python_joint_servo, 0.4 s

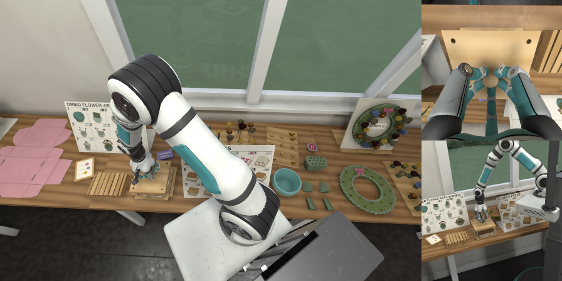R joints -26 39 114 0 28 23, 485 205 128, -1 -1 -100, 100 5 -1, 23, tips 0 -22 146, 18 -6 146, 10 14 146, -11 15 146, -21 -6 146. Torso joints 807. Base. Camera 4 151 942, 49 -30 -82, -52 -86 0
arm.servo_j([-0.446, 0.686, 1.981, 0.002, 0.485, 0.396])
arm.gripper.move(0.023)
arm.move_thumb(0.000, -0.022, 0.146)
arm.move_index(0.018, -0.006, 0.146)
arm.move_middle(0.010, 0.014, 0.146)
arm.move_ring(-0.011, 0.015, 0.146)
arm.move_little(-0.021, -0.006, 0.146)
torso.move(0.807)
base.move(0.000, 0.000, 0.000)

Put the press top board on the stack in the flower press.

arm.servo_j([-0.459, 0.728, 1.977, 0.007, 0.449, 0.404])
arm.gripper.move(0.008)
arm.move_thumb(0.000, 0.004, 0.130)
arm.move_index(-0.016, 0.003, 0.121)
arm.move_middle(-0.008, -0.013, 0.122)
arm.move_ring(0.007, -0.011, 0.123)
arm.move_little(0.014, 0.000, 0.121)
